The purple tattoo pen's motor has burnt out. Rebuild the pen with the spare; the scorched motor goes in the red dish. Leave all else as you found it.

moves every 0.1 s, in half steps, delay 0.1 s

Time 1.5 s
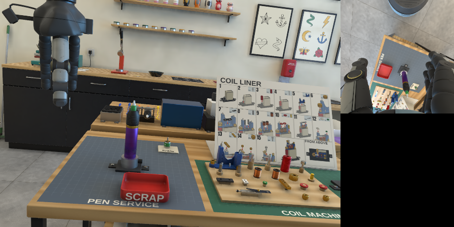C513 R445524398500600500463500593152t500408676i530590678m500590678r470590678e359383369

hold
R497500499 B501500500
R492500496 B504500500
R486500494 B507500500
R481500493 B510500500
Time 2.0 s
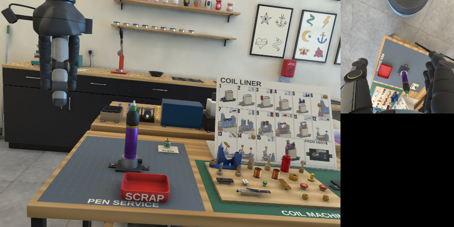C513 R445524397500600500463500593152t500408676i530590678m500590678r470590678e359382369

R479500492 B512500500
R478500490 B513500500
R476500491 B513500500
R479498492 B512500500
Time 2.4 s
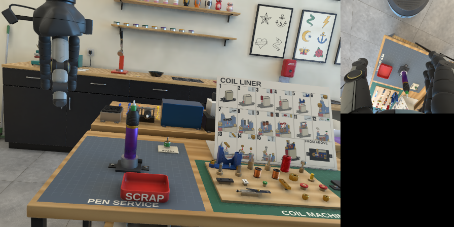C513 R445524397500600500463500593152t500408676i530590678m500590678r470590678e360381370

R483498493 B509500500
R487500493 B506500500
B504500500
hold
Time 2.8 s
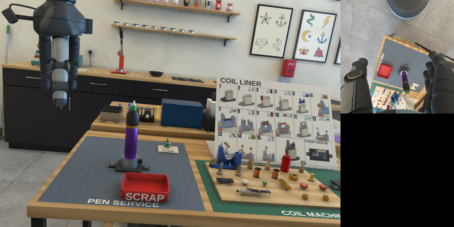C513 R445524397500600500463500593152t500408676i530590678m500590678r470590678e361380372

hold
hold
hold
hold
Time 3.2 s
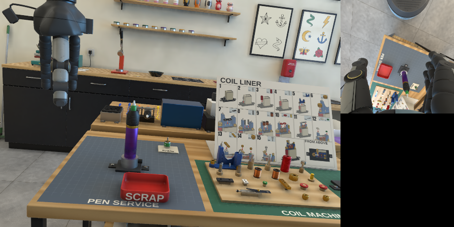C513 R445524398500600500463500593152t500408676i530590678m500590678r470590678e361380372

Ri500501500r500501500
Ri500508497r500508497
Ri500517491r500517491
Ri500528483r500528483
Ri500523485r500523485
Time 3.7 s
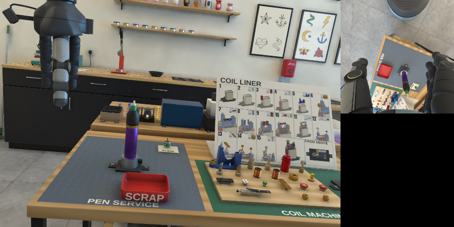C513 R445524398500600500463500593152t500408676i530607670m500590678r470607670e361380372

Ri500517487r500517487
Ri500509493r500509493
hold
hold
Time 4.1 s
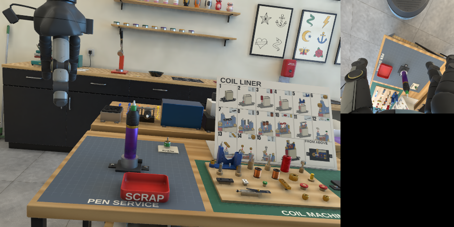C513 R445524398500600500463500593152t500407676i530624658m500590678r470624658e361380372

R508500506500524500500t500503500m500498500
R516498512500552500500t500506500m500494500
R522498518500568500500t500509500m500491500
R523500520500578500500t500510500m500490500
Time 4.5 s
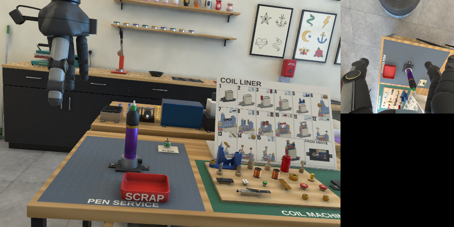C513 R448523400500600500495500600147t500413676i530625657m500584679r470625657e363380375

R524500522500582500500t500510499m500490499
R526498521500582500500t500509499m500490499
R526498521500582500500t500507500m500490500
R527498519500584500500t500506500m500490500
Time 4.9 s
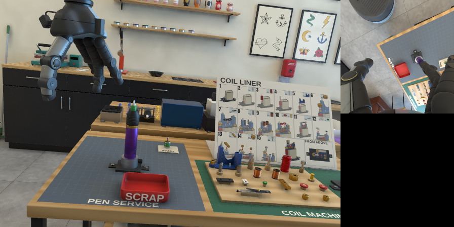C513 R453523404500600500548500588125t500424676i530625657m500572678r470625657e366382379

R526498521500586500500t500506500m500489500
R526498521499586498500t500507500m500489500
R526498523499584498500t500508500m500489500
R526500521500584500500t500508499m500489500
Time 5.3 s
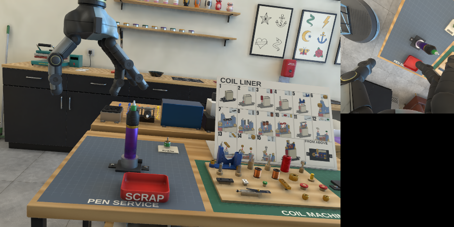C513 R460523409500600500594500533103t500432676i530625657m500558678r470625657e370384387

R527500521500586500500t500509499m500488499
R526498521500586500500t500509500m500488494
R526498523499586498500t500509500m500489489
R526500521499586498500t500509500m500494492
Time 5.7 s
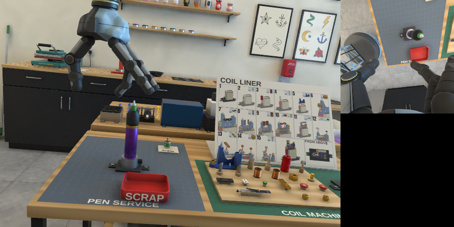C513 R466523414500600500595500468077t500441676i530625657m500542672r470625657e373387395

R526498521500586500500t500509500m500497495
R527498521500586500500t500509497
R527500521500584500500t500511492m500500499
R526502521500586500500t500509495m500497499
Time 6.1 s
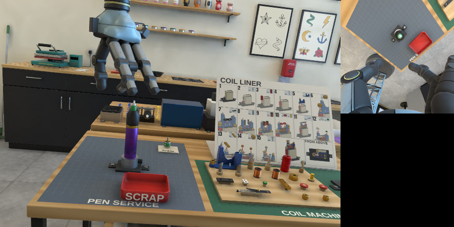C513 R471522418500600500562500421065t500451675i530625657m500539667r470625657e375390401

R526502521499588498500t500499502m500501500
R528504523499590498500t500501497m500501500
R526506521500590500500t500505496i500499501m500496499r500499501
R525514519500590500500t500514494i500496503m500483495r500496503
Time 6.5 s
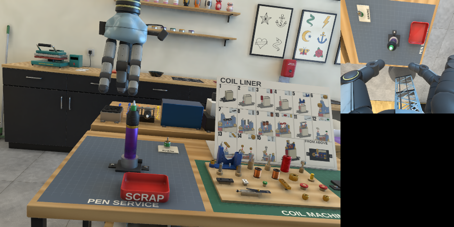C513 R477523423500600500499500400059t500456671i530625657m500539667r470625657e378394411

R525520519499590498500t500501496i500499500m500501501r500499500
R521530519500588500500i500501499m500506502r500501499
R517546516500588500500
R513562508500584500500
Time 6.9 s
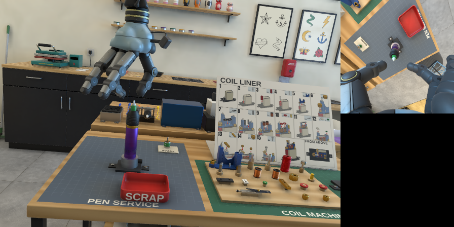C513 R482530427500600500430500429054t500460665i530625657m500538667r470625657e382403424

R508570504499570498500e524538537
R503574501499556498500
R499576498500550500500
R499572498500546500500
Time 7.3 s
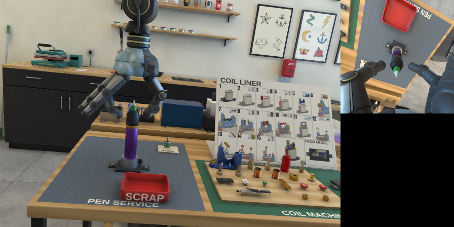C513 R483544428500600500406500465057t500459665i530625657m500539667r470625657e386409430

R500554500499534498500
R498534501499522498500
R498514501500510500500
hold
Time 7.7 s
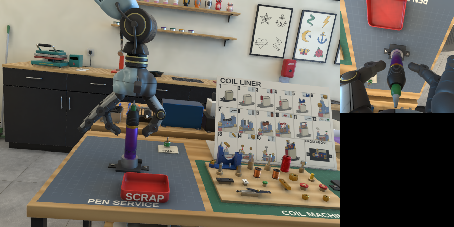C513 R483554428500600500401500488057t500459665i530625657m500539667r470625657e390416435

R501500497
hold
hold
Rt500500499
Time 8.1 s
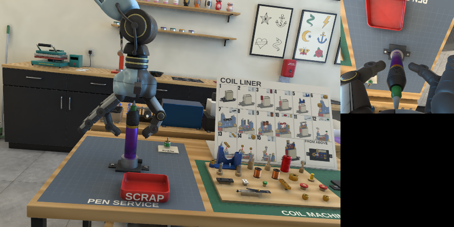C513 R483555428500600500401500487057t500459665i530625657m500539667r470625657e390417435

R499498503t500504493m500497494
R499500504t500508493m500493493
Rt500511494m500491494
Rm500490497
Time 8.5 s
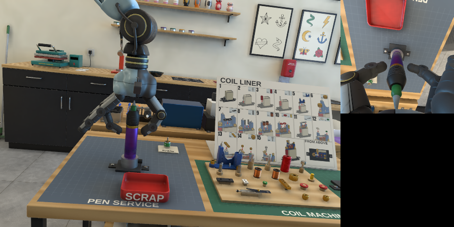C513 R483555428500600500401500487047t500464660i530625657m500534662r470625657e390417436

R500500500502498499500t500506499m500490499
Rm500489500
Rt500503501m500495500
R500498500t500508499i500499501m500496498r500499501
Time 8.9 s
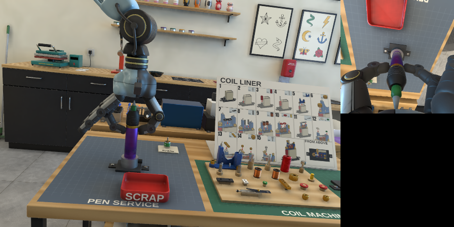C513 R483555428500600500401500486030t500470658i530625657m500524661r470625657e390416435

Rt500514495i500495505m500486492r500495505
R500500500500498500500t500520491i500493506m500476485r500493506
R500500500500492500500t500520490i500492506m500473484r500492506
R499498498500486500500i500491507r500491507
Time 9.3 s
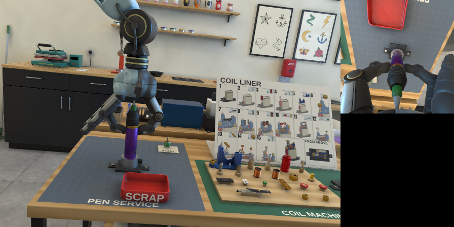C513 R483555428500600500401500484026t500474658i530616664m500524660r470616664e390416435

R497498499500482500500i500494504r500494504
R497498499500480500500i500497502r500497502
R497498499500486500500i500499500
hold
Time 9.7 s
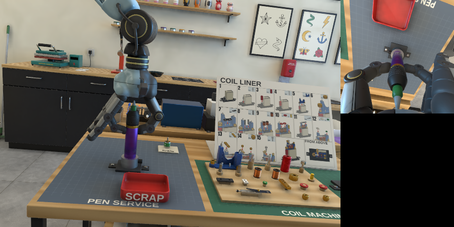C513 R483555428500600500404500472026t500475658i530605672m500524660r470606672e391416433

Ri500503498r500502498
hold
R497498499500492500500
R497498499500458500500
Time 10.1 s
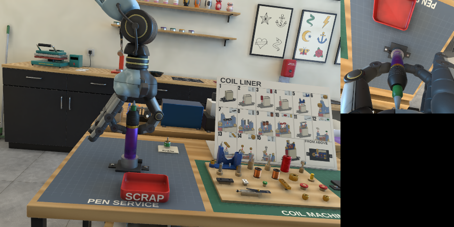C513 R483555428500600500404500472026t500475658i530604673m500524660r470603674e391416433

R497498499499422498500
R499498498499404498500
R499498498500402500500
R499498498500402500500
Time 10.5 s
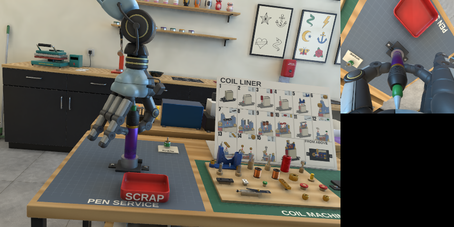C513 R483555428500600500434500425026t500475658i530605672m500524660r470602674e392414428

R499498498502402499500
R499498498502402499500
R501498497500404500500
R502498499500404500500
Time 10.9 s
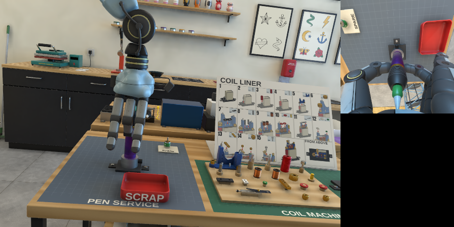C513 R483555428500600500503500400026t500475658i530605672m500524660r470602674e395411418

R502498499502402499500
R502496499502400499500e514494445
R502496499500400500500
R502498499500400500500
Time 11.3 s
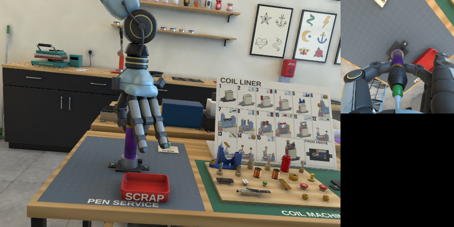C513 R483555428500600500570500429026t500475658i530605672m500524660r470602674e398410409

R503498501500400500500
R503496501502400499500
R503496501502400499500
R503496503500400500500
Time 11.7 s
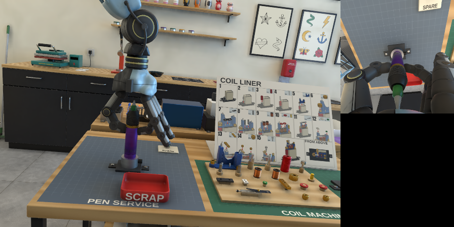C513 R483555428501600500600499507026t500475658i530605672m500524660r470602674e401410396

R503496503500402500500
R501496504500402500500
R501496504500404500500e516510451
R501496504500404500500
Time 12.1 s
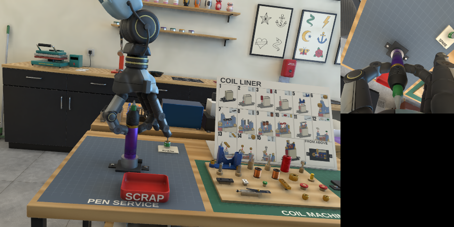C513 R483555428501600500575500566026t500475658i530605672m500524660r470602674e404411390

R501496504500404500500
R499496504500404500500
R499496504500404500500
R499496504500404500500
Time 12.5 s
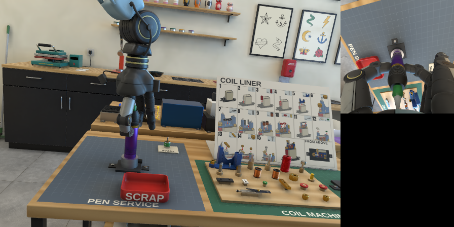C513 R483555428501600500512500599026t500475658i530605672m500524660r470602674e407413380

R497496503500404500500
R497496503500404500500
R497496503500404500500
R497496503500406500500e515524453
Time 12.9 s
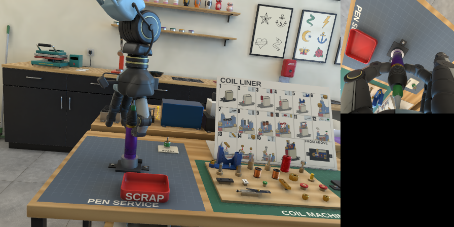C513 R483555428500600500435500576026t500475658i530605672m500524660r470602674e411418368

R496496501500408500500
R496496501500408500500t500518490m500474486
R496496501500408500500
R496496501500410500500
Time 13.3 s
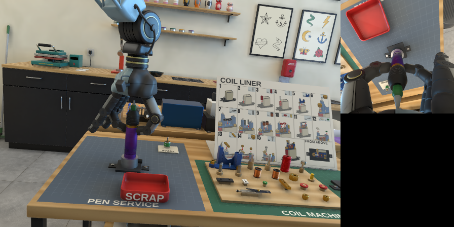C513 R483555428500600500403500524026t500475658i530605672m500524660r470602674e413422361

R497496499500410500500
R497496499500414500500t500516491i500502499m500477488r500506497
R497496499500444500500t500507497i500501499m500489496r500502499
R497496499502478499500t500499500i500499500m500499500r500499500
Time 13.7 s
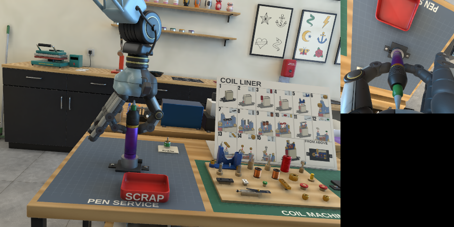C513 R483555428500600500408500461026t500475658i530606672m500524660r470604673e416428354

Ri500499500m500500499
R497498499500504500500t500500499i500498502m500500499r500498501
R498498501500534500500t500500499i500497502m500500499e497492509
R498498501500568500500t500499499i500501500m500502500r500505498
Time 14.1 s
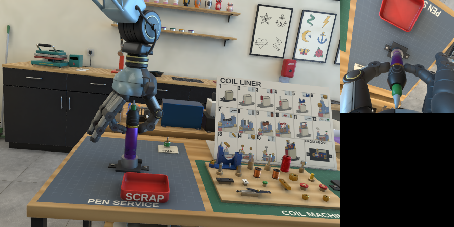C513 R483554428500600500408500461030t500472659i530604672m500526661r470602674e416429353

R500500500500586500500t500495500i500509494m500505500r500508495
R500500500500590500500t500495499i500513491r500513491
R499500503500590500500i500512491r500512491
R500498500500592500500t500499500i500508494m500501500r500509493e488476535
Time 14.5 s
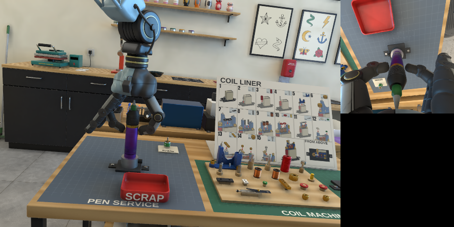C513 R483554428500600500403500524039t500468658i530611668m500530661r470610669e413423359

R500500500500594500500i500505496
R500500500501594502500i500505496r500505496
R501500502501594502500i500505496r500506495
R502498499498592501500i500505496
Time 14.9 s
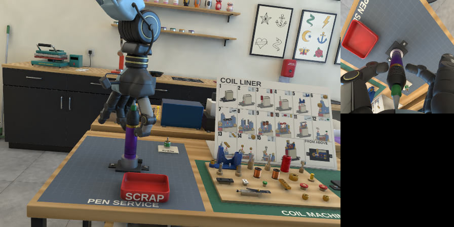C513 R483554428500600501450500587040t500467658i530618663m500531661r470615665e410417370

R500498500498592501500i500505496r500505496
R500498500500594500500i500505495r500505496
R500500500500596500500r500505496
R500500500500596500500i500505496r500505496e489488537
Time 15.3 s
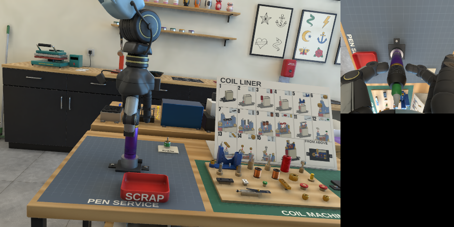C513 R483554428500600500520500598040t500467658i530620661m500531661r470619662e407413380

R501500502500596500500i500503497r500505495
R500500500500598500500
R500500500500598500500i500504496r500504496
R500500500500598500500i500503497r500503497
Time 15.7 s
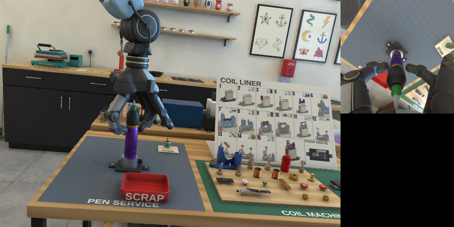C513 R483554428500600500581500559040t500467658i530619662m500531661r470620661e404411389

R499500498500598500500i500503497r500503497
R499500498500596500500i500503497
R500500500501596502500i500503497r500503497
R500500500501598502500i500507494r500503497
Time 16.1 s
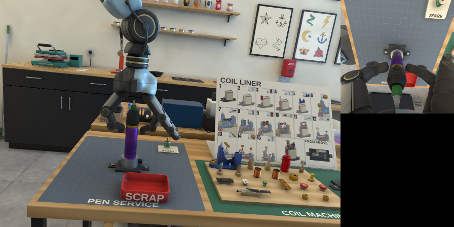C513 R483554428500600500600500497040t500467658i530618663m500531661r470619662e402410396

R499500498500598500500i500507494r500503497
R497500499498596501500i500507493r500503497e487498540
R498500501498596501500i500503497
R500500500500598500500i500502498r500505496
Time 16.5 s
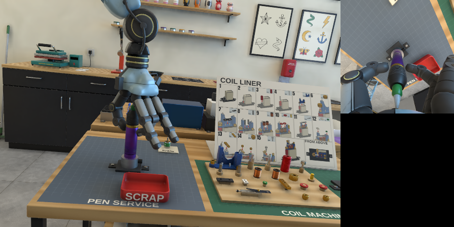C513 R483554428500600500572500430040t500467658i530623659m500531661r470616664e399409405

R500500500500598500500i500503498
R499500498500596500500i500504496r500505496
R500500500498596501500i500502498r500505496
R498500501498598501500r500504496
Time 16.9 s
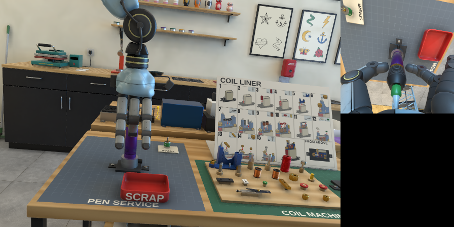C513 R483554428500600501505501400040t500467658i530624657m500531661r470621661e396410414

R498500501500598500500
R500500500500598500500r500504496
R500500500498596501500
R499500503498596501500e487514540
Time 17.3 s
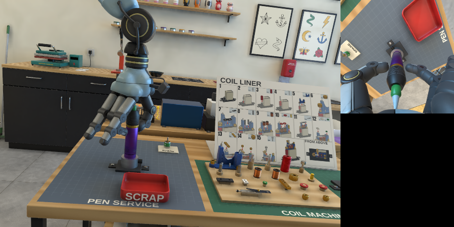C513 R483554428500600501435501424040t500467658i530625657m500531661r470621661e393412425

R498500501500596500500
R499500498500592500500t500502500m500498500r500504497
R500500500500560500500t500505500m500495500
R501500502500524500500t500508500m500492500
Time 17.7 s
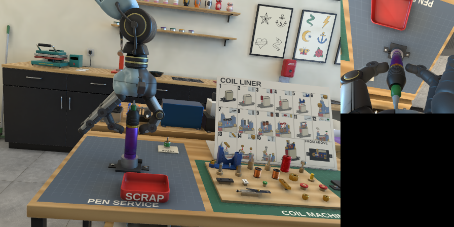C513 R483554428500600500401500485036t500469658i530625657m500529661r470623658e390416434

Rt500510500m500494500
Rt500498500m500494500
Rt500502497i500498502m500491496r500498501
Rt500509494i500493506m500481490r500494505
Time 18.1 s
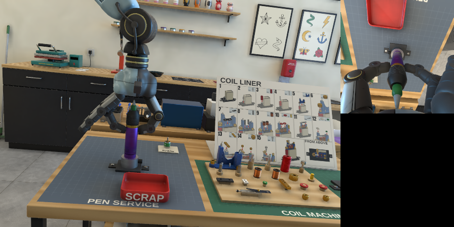C513 R483554428500600500401500488029t500472659i530625657m500525661r470625657e390416435

R500500500500496500500t500517491i500493506m500474484r500493506
R502500499500468500500i500492506m500474484r500492506
R501498497500430500500t500518492i500492506m500473485r500492506
R501498497500410500500i500492506r500492506
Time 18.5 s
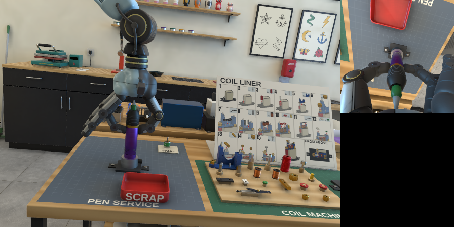C513 R483554428500600500407500462026t500473657i530615664m500522659r470615665e391415432

R502498499499406498500i500492505r500492505
R502498499499404498500i500492505r500492505
R502498499500404500500i500492505m500472484r500492505
R502498499500402500500i500492505r500492505
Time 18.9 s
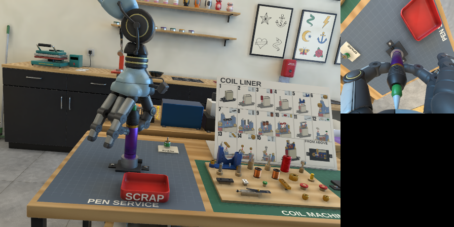C513 R483554428500600499448500415026t500474657i530607670m500523660r470607670e393413425

R502498499502402499500i500492504r500492504
R502498499502402499500
R502498499500402500500r500495502
R503498501500402500500i500496501r500496502
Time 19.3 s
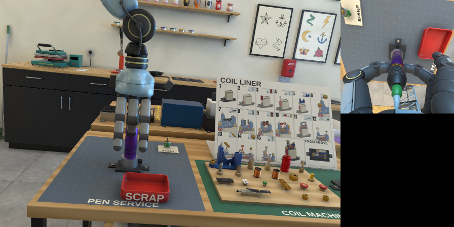C513 R483554428501600500520500402026t500474657i530598675m500523660r470598675e395410416

R503498501501402502500
R503498501503402501500
R501498502502402499500e515498447
R501498502500402500500
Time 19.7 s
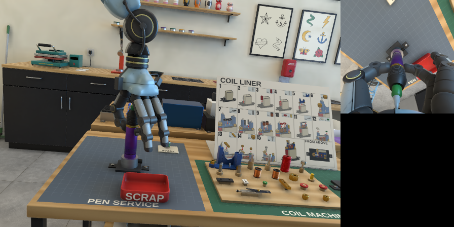C513 R483554428501600500586499450026t500474658i530594676m500523660r470594677e399409403

R501498502500402500500
R501498504500402500500
R501498504500402500500
R499498503501402502500
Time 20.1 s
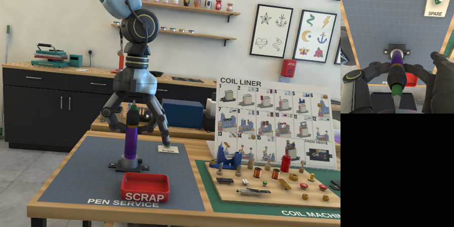C513 R483554428501600500599499513026t500474658i530594676m500523660r470594677e401410397

R499498503501402502500
R499498503500402500500
R499496503500402500500
R499496503500402500500e516512451
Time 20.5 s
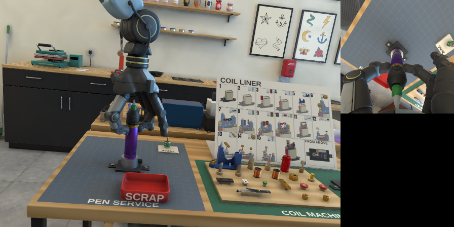C513 R483554428500600500556500583026t500473658i530594676m500523660r470594677e405412385

R499498503500402500500
R497498503500404500500
R497496503500406500500
R498496501500406500500
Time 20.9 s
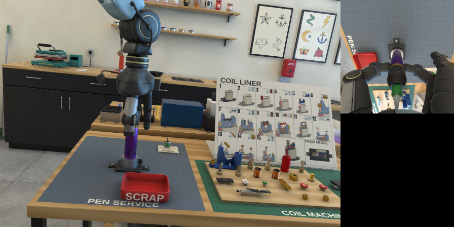C513 R483554428501600500495500600026t500473658i530594676m500523660r470594677e408414377

R498498501500406500500
R498496501500406500500
R498496501500406500500
R497496499500406500500e514524456
